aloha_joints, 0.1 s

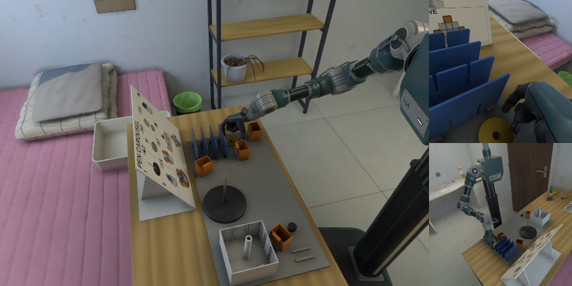R joints 12 39 -26 95 14 -61 80, 559 -265 35, 19 29 -94, 74 -67 -6, 42, tips 15 8 118, 15 86 119, 6 44 74, -10 40 66, -22 39 60. Torso joints 797. Base. Camera 593 612 884, 3 -71 -71, -100 -2 -2
[0.215, 0.688, -0.455, 1.665, 0.237, -1.063, 1.393, 0.44, 0.015, 0.008, 0.118, 0.015, 0.086, 0.119, 0.006, 0.044, 0.074, -0.010, 0.040, 0.066, -0.022, 0.039, 0.060, 0.797, 0.000, 0.000, 0.000]

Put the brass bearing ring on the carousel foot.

[0.216, 0.685, -0.461, 1.658, 0.231, -1.059, 1.401, 0.44, 0.015, 0.008, 0.118, 0.015, 0.086, 0.119, 0.006, 0.044, 0.074, -0.010, 0.040, 0.065, -0.021, 0.039, 0.060, 0.798, 0.000, 0.000, 0.000]
